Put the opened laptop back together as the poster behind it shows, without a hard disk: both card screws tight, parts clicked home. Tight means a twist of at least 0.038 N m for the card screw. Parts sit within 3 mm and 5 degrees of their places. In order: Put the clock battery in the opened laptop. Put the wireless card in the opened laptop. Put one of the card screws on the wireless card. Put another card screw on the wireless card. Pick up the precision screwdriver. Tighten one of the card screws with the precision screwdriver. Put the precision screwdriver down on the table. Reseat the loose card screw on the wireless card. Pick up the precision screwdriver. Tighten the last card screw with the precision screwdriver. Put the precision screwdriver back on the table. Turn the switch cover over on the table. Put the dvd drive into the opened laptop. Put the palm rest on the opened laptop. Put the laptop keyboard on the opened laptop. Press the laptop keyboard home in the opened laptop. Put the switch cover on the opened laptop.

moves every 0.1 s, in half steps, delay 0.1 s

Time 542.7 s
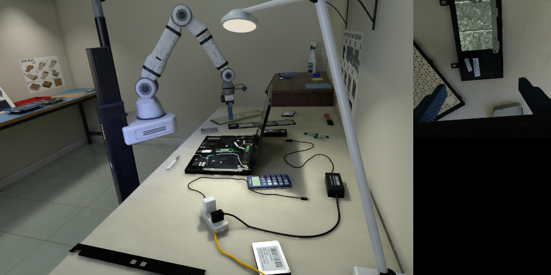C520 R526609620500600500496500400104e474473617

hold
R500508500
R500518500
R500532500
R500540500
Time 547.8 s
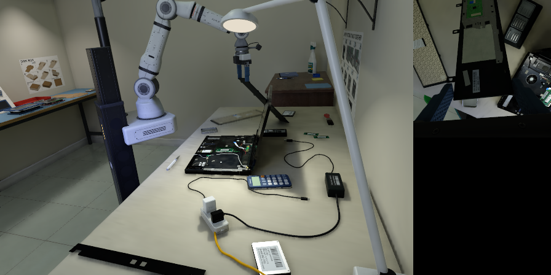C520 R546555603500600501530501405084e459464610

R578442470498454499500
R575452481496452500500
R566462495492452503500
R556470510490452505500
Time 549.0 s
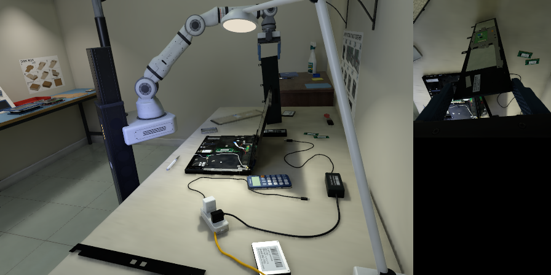C520 R579533610497597475599499485083e488485618

R500478545483454500500
R507482537484452498500
R521484525484452496500
R538490508486454497500
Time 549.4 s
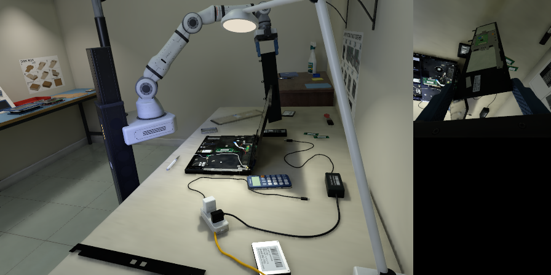C520 R580530617507594465599499516083e485483623

R552496492487454495500
R561500485486454492500
R562498483486452492500
R564498484486452491500
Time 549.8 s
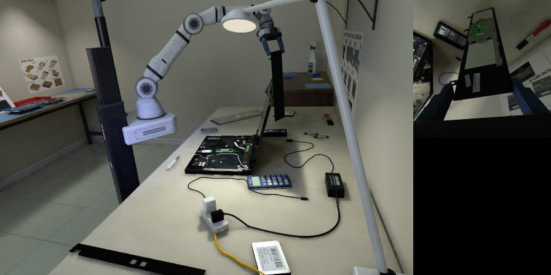C520 R591529616523589461587499549083e486484624

R565498482488454491500
R563498481489454489500
R565498482492452488500
R564500484492452486500
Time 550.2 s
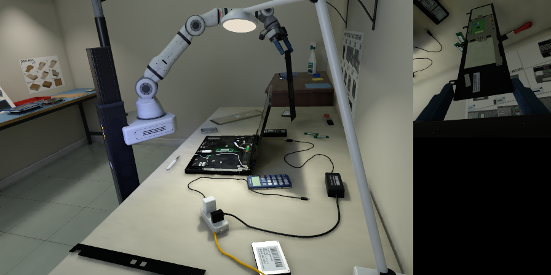C520 R605529612542584465565500576083e489486622

R565498482493454485500
R562498483493454485500
R553500484494456487500
R522512491495464490500
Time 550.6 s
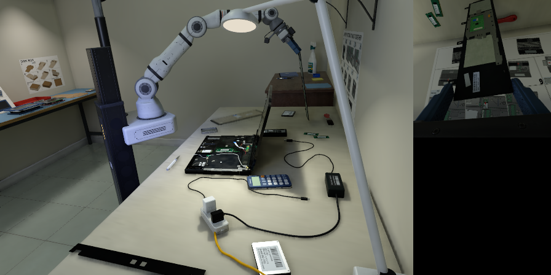C520 R619529609559578479535499594083e491488617

R487524500497474492500
R443532510498486495500
R411540515
R394540520
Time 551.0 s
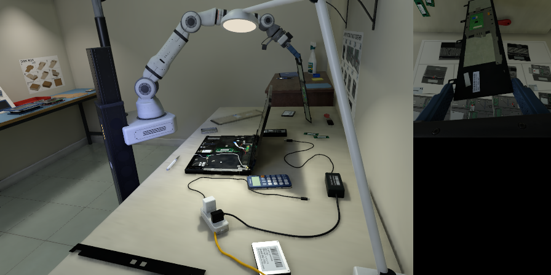C520 R613535610566574487519501598083e485482614

R392536521501500503500
R392542521503500508500
R392546521503500514500
R394552520504500519500
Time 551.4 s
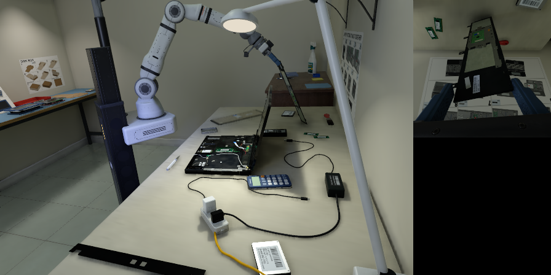C520 R590543614564575487519500598083e467468616

R396558521506500524500
R399564519506500528497
R404570517506500530497
R410580517506502530500
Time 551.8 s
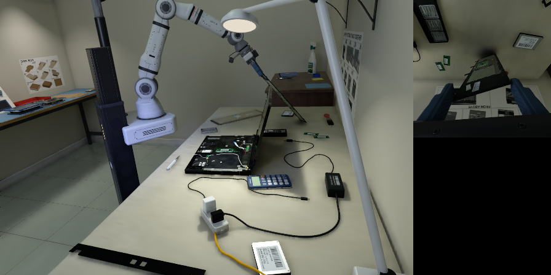C520 R565557619549587491518500598079e455463617

R415588517506502530497
R422594515506500530500
R429598514506500530497
R437604513506500530500
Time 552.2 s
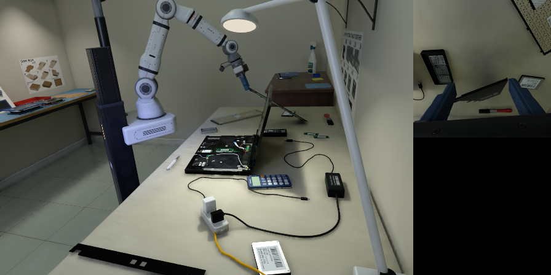C520 R550574622532594494519500598073e456463617

R444606511505500527497
R452608508505500527500
R461604507505500526497
R470600506505500521500
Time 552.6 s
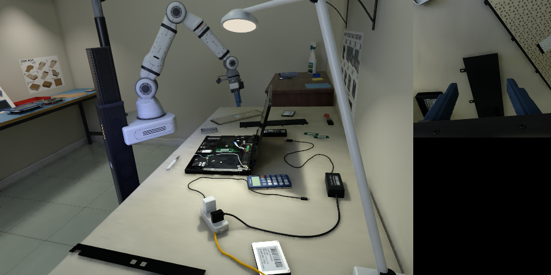C520 R538600624510599498519500598067e471471619

R477592504504500517497
R484580503502500511500
R491566501502500507497
R495550502
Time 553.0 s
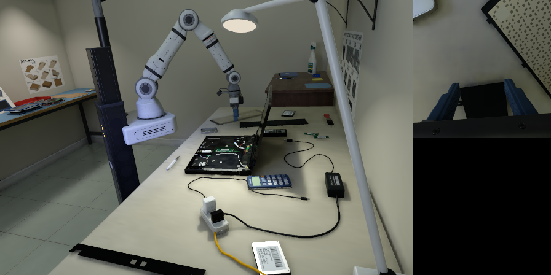C520 R534616625501600500519500598061e481479619

R497538501500500500497
R497526501500500500500
R498516499500500500497
hold
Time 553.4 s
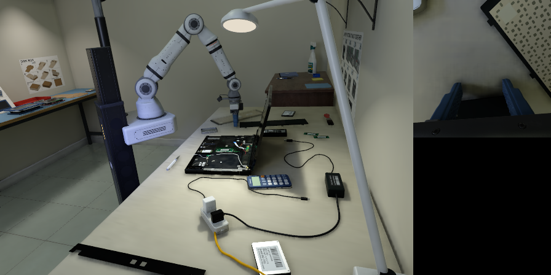C520 R534624625500600500519500598055e488485620

R500502500500500500497
hold
R500500500500500500497
hold
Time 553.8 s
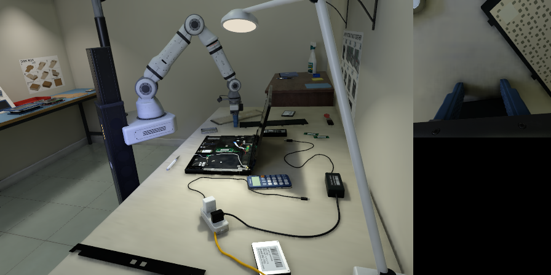C520 R534624625500600500519500598049e488485620

R500498500500500500497
hold
R500500500500500500497
R500500500
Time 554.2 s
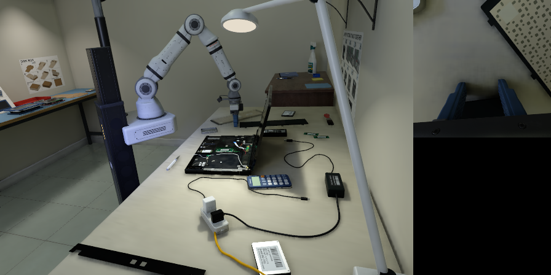C520 R534624625500600500519500598043e488485620

R500500500500500500497
hold
R500500500500500500497
hold
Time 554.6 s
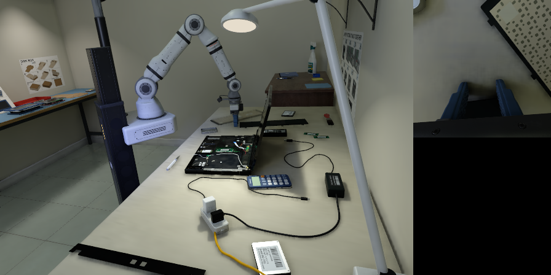C520 R534624625500600500519500598037e488485620

R500500500500500500497
hold
R500498500500500500540
R500498500500500500540
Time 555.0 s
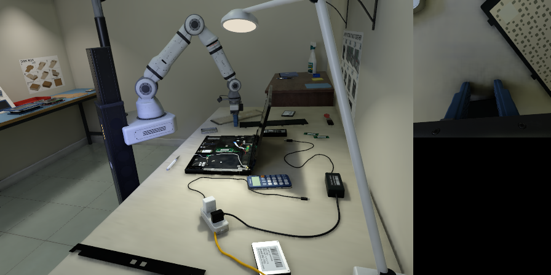C520 R534624625500600500519500598034e488485620

R500500500500500500540
R500500500500500500540
R500500500500500500540
R500500500500500500540
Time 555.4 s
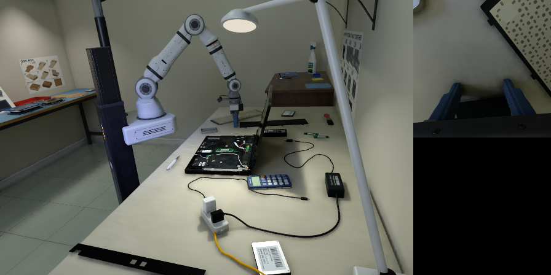C520 R534624625500600500519500598065e488485620

R500500500500500500534
hold
hold
hold
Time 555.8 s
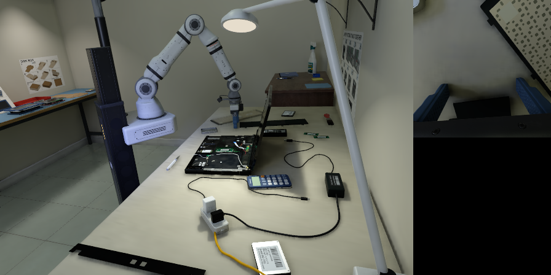C520 R534624625500600500519500598101e488485620

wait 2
R498498499
R500496500
R501492498
R503482499500504500500
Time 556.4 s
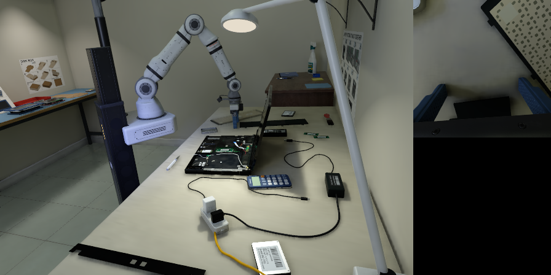C520 R534624625500600500519500598103e488485620

R507472498500512500500
R516466497500526500500
R523468496500542500500
R530474494500556500500
